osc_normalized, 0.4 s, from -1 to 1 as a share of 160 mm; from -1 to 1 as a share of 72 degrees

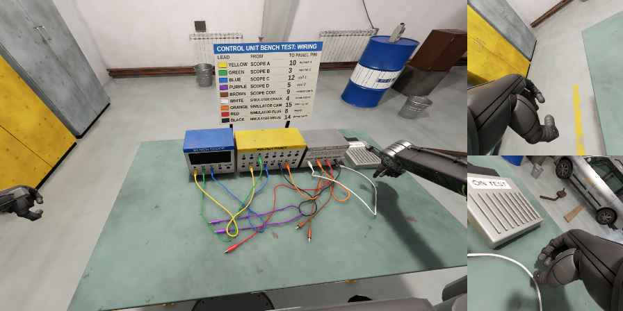R 492 -641 57, 3 2 -100, 29 -96 -1, 16, tips 13 26 104, 19 54 105, 5 54 105, -8 34 55, -18 33 50. L 378 487 188, 1 -5 -100, -85 -53 2, 14, tips 14 -21 91, 14 -58 91, 5 -36 62, -9 -34 56, -18 -33 50. Base. Head -5 46. Camera 133 -8 603, 69 -6 -72, -9 -100 0

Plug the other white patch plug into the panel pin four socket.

[0.004, -0.003, -0.001, 0.000, 0.000, 0.000, 0.59, 0.000, 0.003, -0.003, 0.000, 0.000, 0.000, 0.000, 0.000, 0.000, 0.000, 0.000, 0.000, 0.000, 0.000, 0.000, -0.004, 0.006, -0.003, 0.000, -0.005, -0.006, 0.66, 0.000, 0.000, 0.000, 0.000, 0.000, 0.000, 0.000, 0.000, 0.000, 0.000, 0.000, 0.000, 0.000, 0.000, 0.000, 0.000, 0.000, 0.000, 0.000, 0.000]
